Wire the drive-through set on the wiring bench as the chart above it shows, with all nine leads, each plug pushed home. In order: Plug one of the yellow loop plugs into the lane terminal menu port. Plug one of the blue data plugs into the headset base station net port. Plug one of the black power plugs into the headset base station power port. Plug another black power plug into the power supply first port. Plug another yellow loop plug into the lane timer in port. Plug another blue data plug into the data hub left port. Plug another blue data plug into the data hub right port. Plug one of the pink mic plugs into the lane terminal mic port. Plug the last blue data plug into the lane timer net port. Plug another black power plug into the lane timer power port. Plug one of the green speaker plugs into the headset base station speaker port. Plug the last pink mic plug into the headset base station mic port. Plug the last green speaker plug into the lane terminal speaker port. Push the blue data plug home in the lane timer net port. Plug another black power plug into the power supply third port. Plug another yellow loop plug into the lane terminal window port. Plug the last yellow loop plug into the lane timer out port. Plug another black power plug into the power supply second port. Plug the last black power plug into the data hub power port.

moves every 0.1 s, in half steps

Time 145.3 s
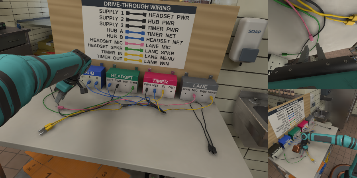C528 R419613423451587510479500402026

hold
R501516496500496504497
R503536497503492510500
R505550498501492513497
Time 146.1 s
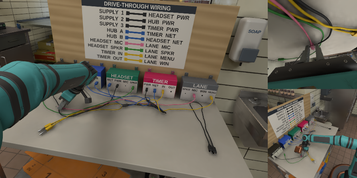C528 R420623423443582508485500401020

hold
R499498497501500498480
hold
hold
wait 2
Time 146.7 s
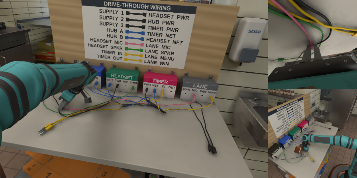C528 R420623423444582509485500401012

hold
R503476499500504500500
R506452502500506500500
R509418504500508500500
R515398506500514500500
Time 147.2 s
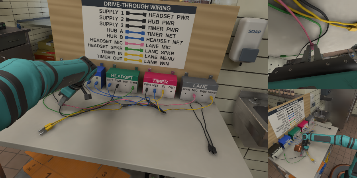C528 R421616424444582510482500402012

R534390513500526500500
R557400524501538498500
R585432536501550498500
R604466548500560496500
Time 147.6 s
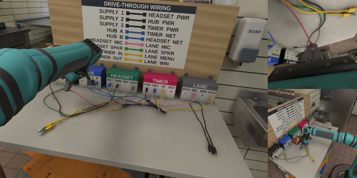C528 R430598428448583521462500408012

R613488551500566496500
R617496553498568495500
R617500553498568495500
R620500551498568495500
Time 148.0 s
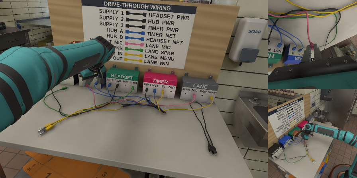C528 R451597437462584538427499431012

R617498553498568495500
R618496551498568495500
R617498553498568495500
R619502553498568495500
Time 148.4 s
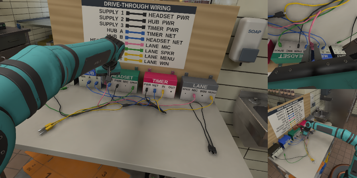C528 R473597447483586548405499467012

R611514557497566497500
R601532561497562497500
R575558562497548497500
R548578561499534497500
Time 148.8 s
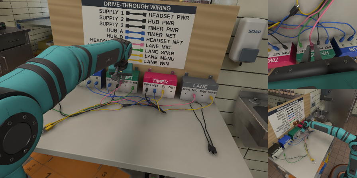C528 R491602458502587549400499505012

R523574547499522497500
R509556533501512498500
R501530515500506500500
hold
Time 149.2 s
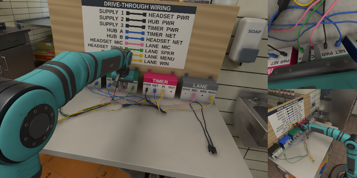C528 R495613466508588548401500515012

hold
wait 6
R498496499
R498496506501500498500
R498498510
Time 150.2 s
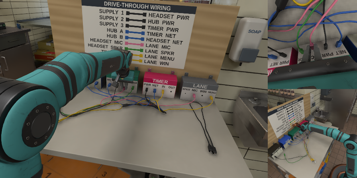C528 R495614466508588548401500516012

R498498510
R500496511
R500494511502500501500
R500496511
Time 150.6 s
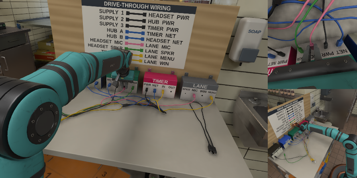C528 R495614468508588548401500516012

R500496513
R501496515
R500496513
R501496515
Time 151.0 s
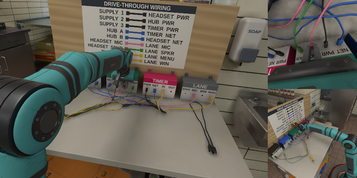C528 R495614470508588547401500516012

R502496518
R500496522
R501496520
R498498499500500500500
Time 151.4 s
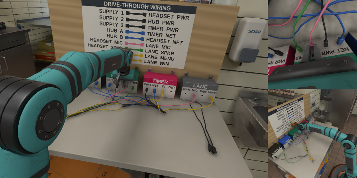C528 R495614471508589546401500516012

R498496499504500500500
hold
hold
hold
hold
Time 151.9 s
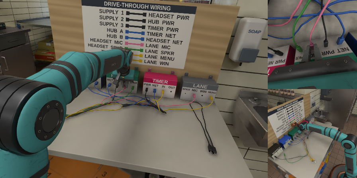C528 R495614471508588547401500516012

R496496499503500499500
R497496497
R498496495
hold
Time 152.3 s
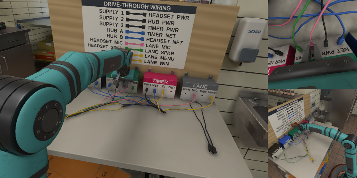C528 R495614471508588548401500516012

hold
R497496497502500501511
R497492497
R496476492
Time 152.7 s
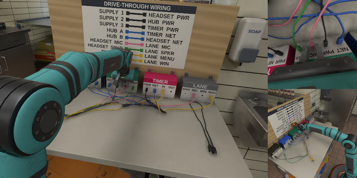C528 R495614471508587548401500516023

R497454486
R489424477
R478406473500502500500
R444418479501508498500
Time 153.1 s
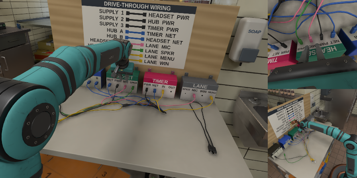C528 R493601467508587548401500517023

R410444490501516498500
R384474501500520500500
R377490509500522500503
R374498510500522500500
